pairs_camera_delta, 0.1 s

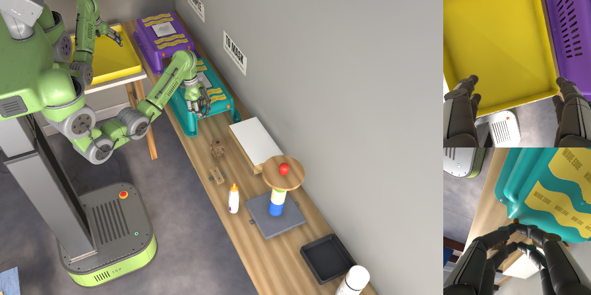R -82 -148 1606, 24 72 65, 56 -65 52, 0, tips 19 -7 146, 18 5 144, -18 6 147, -18 -6 146. L -573 -512 1874, 3 42 91, 98 -17 4, 126, tips 18 74 147, 18 -74 147, -18 -74 147, -18 74 147. Base. Camera 1256, 0 -65 -76

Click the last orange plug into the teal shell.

R: position x=-3 y=+17 z=+12 rotation rx=-1.4 ry=-0.6 rz=+0.3 thumb thumb_x=+0 thumb_y=+14 thumb_z=-7 index index_x=+0 index_y=-19 index_z=-8 middle middle_x=+0 middle_y=-19 middle_z=-11 ring ring_x=+0 ring_y=+19 ring_z=-11 | L: position x=+1 y=+0 z=+0 rotation rx=+0.1 ry=-0.1 rz=+0.1 | base forward=+0 left=+0 turn_left=+0.0
